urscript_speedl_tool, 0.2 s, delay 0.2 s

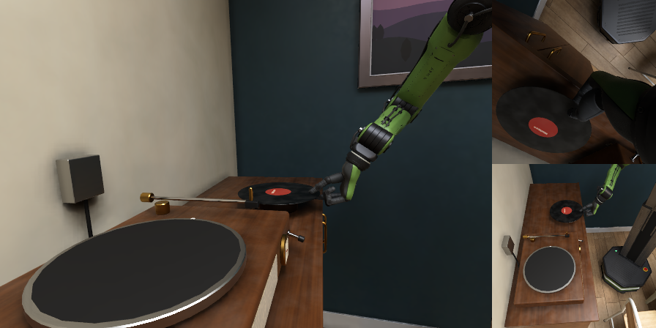R 193 220 747, -93 30 22, 29 95 -7, 0, tips 15 38 125, 16 54 126, 6 44 74, -10 40 66. Camera 1172, -1 16 99, 100 5 0

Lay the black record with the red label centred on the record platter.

speedl(in_tool([-0.003, -0.064, -0.025, 0.06, 0.00, 0.00]), a=5)
rq_move(255)
set_thumb([0.017, 0.120, -0.069])
set_index([0.023, -0.112, -0.071])
set_middle([0.000, 0.000, -0.015])
set_ring([0.000, 0.000, -0.012])
